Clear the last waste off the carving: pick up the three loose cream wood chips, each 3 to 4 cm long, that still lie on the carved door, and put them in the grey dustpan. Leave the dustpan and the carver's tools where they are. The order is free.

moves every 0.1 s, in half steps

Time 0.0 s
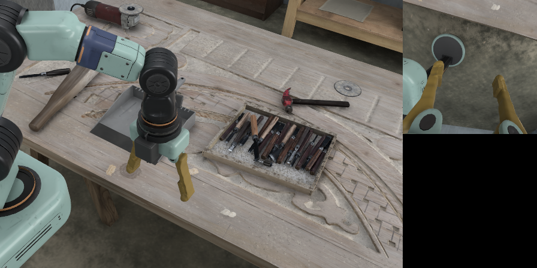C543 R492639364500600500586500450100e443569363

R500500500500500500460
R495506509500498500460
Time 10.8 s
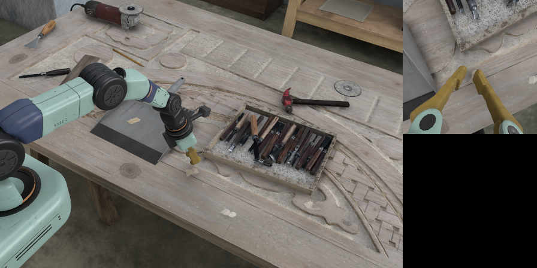C543 R511702439532594515538502408016e462615402

R530520475496520501500
R513512489
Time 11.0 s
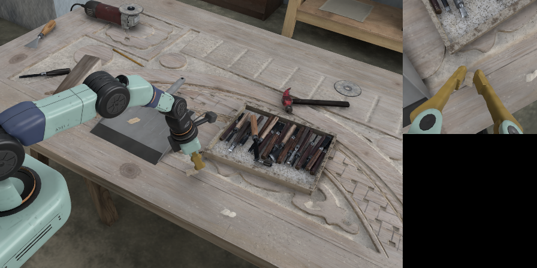C543 R513704436532594512532501405016e464619401

hold
hold
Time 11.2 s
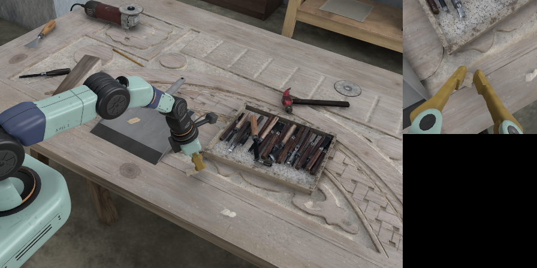C543 R514704436532594511532500405016e464620400

hold
hold
R492508498498496499500
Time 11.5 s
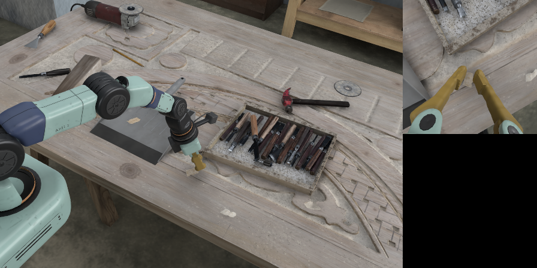C543 R514704436532594511532500405016e464620401

R486516496498492499500
R488518497500492500500
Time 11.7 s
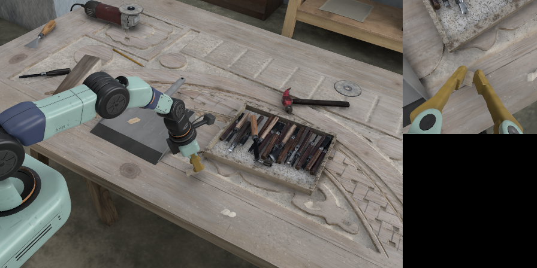C543 R512706436532594511535499406016e463620401

R492518498
R497516497
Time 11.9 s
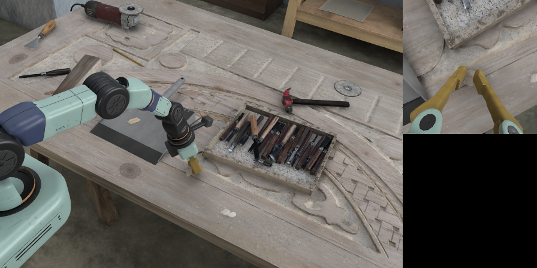C543 R511708436532594512536500407016e464621401

R501514498
R504508495
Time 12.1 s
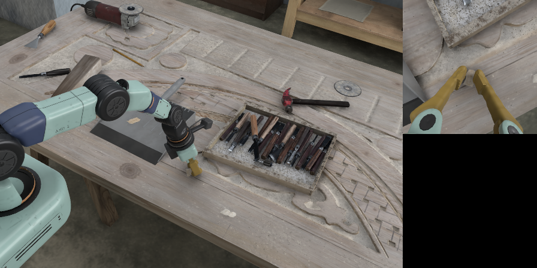C543 R511709435532594512536500407016e464622401

R504506493
R505506489
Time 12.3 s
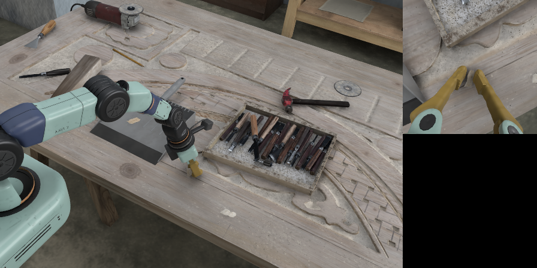C543 R512709435532594512536500407016e464622400

R505504489
hold
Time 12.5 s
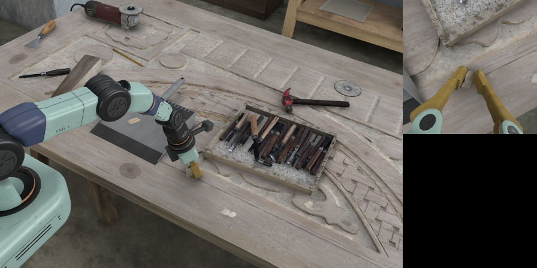C543 R512709434532594513536500407016e464621400

hold
hold
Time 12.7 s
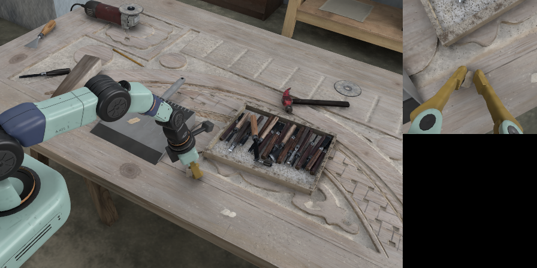C543 R512709433532594512536500407016e464621400

R501502498500500500484
hold
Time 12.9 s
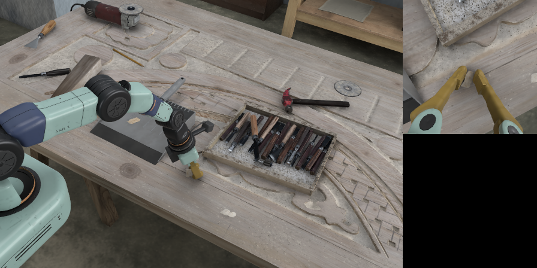C543 R512709433532594513536500407016e464621400

hold
hold
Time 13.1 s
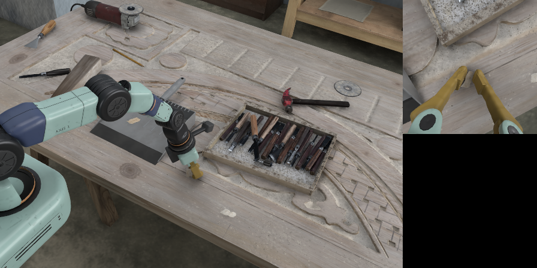C543 R512709433532594512536500407006e465621400

hold
hold
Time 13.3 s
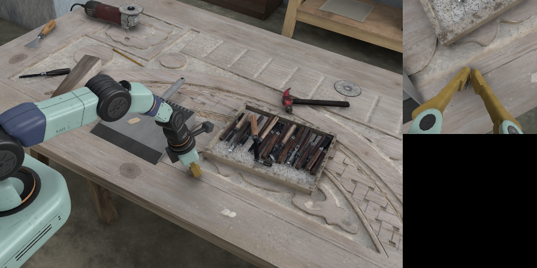C543 R512709433532594513536500407002e465621400

R502494501
R502482501
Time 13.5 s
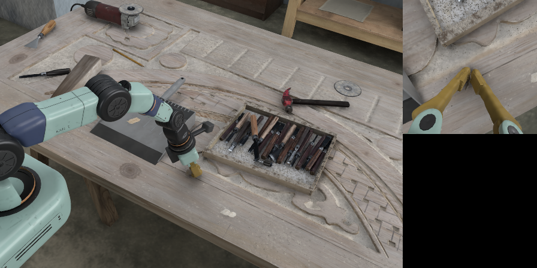C543 R512709433532594512536500407002e465621400

R500470500
R500462500
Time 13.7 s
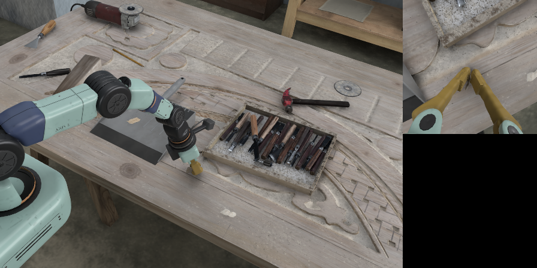C543 R512706433532594513536500407002e465618400

R500466500
hold
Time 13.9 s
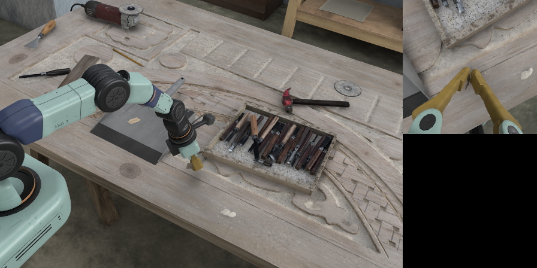C543 R512702433532594513536500407002e464614399

R500496500
hold
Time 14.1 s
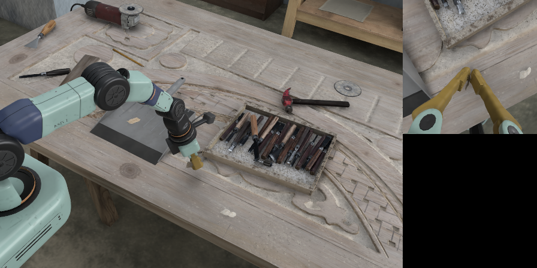C543 R512702433532594512536500407002e464614399

hold
R488492515505504504500
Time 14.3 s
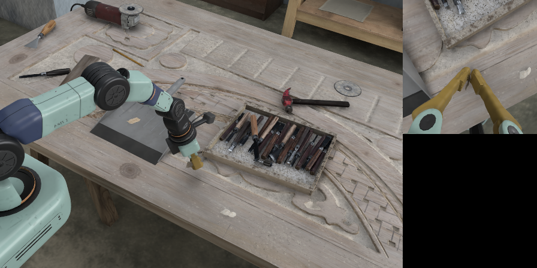C543 R512701434532594513536500407002e464614399

R470484533511510507500
R449480557516514509500
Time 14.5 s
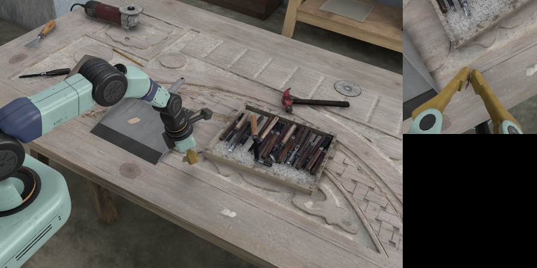C543 R508699438530594516532506405002e463612400

R433484577520516510500
R426490588522516512500
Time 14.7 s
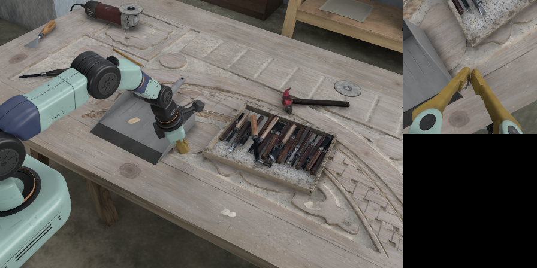C543 R501698447528594521525513404002e460610403

R424494589521516514500
R424500589521516514500
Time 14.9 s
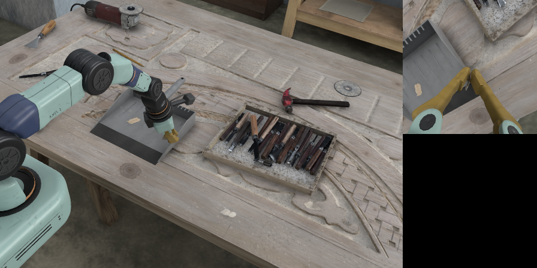C543 R493697456525593526519521404002e456611406

R424506587522516512500
R427512584523518513500
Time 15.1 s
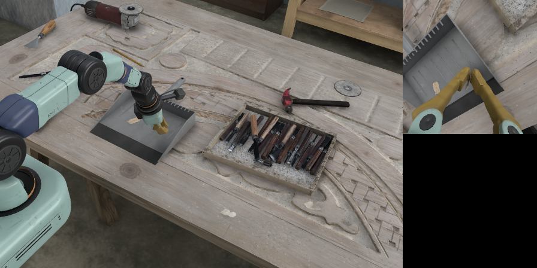C543 R487698463524593529514527405002e452614410

R436518576523518513500
R448524562523516513500
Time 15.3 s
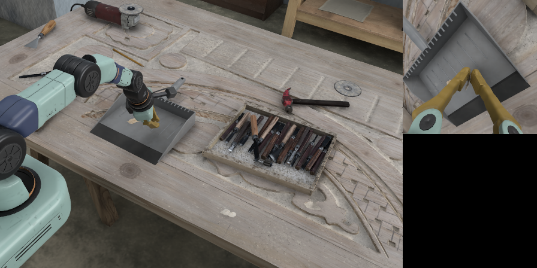C543 R479700473522590537504537407002e448618412

R461528545522516512500
R476528527520514512500
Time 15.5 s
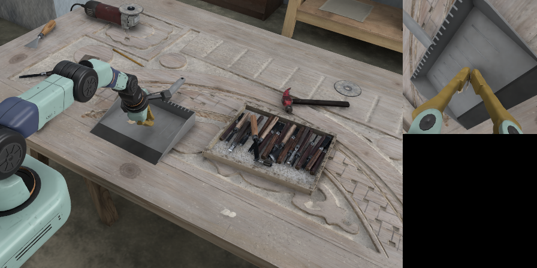C543 R475703477520588542497543410002e446622413

R490522514514510508520
R498512506509506505500
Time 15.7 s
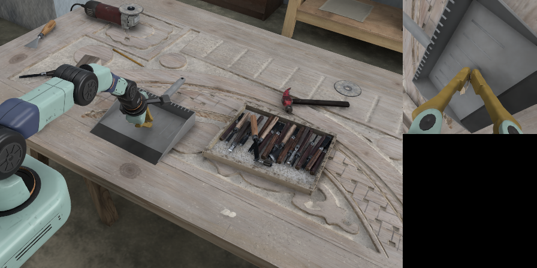C543 R474705478520587545493547412002e446624413

hold
hold
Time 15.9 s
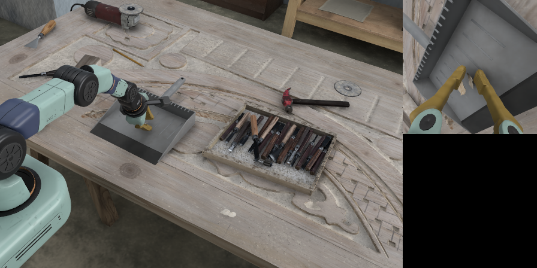C543 R474706478520587546492548413026e446625413

hold
hold
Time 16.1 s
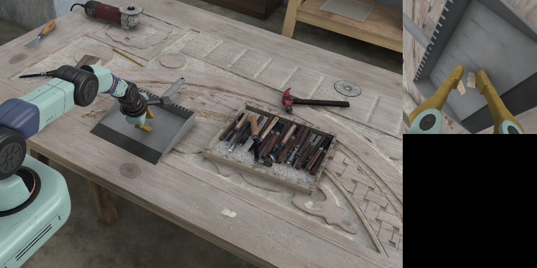C543 R474705478520587546492548413026e446624413

hold
hold
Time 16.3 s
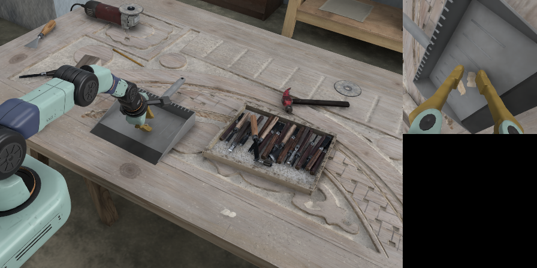C543 R474705478520587546492548413026e446624413

R507482489496504499500
R519462476494506498500
